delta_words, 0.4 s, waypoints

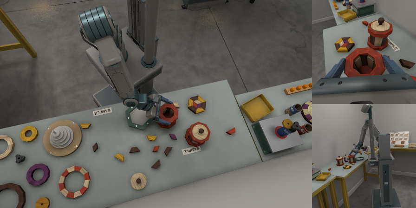R 128 988 344, 82 56 -10, -12 -1 -99, 99. Base. Camera 1097, 6 93 37, 100 -6 0

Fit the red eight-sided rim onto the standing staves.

R right 1 down 20 tipleft 1 close 15 B500500500
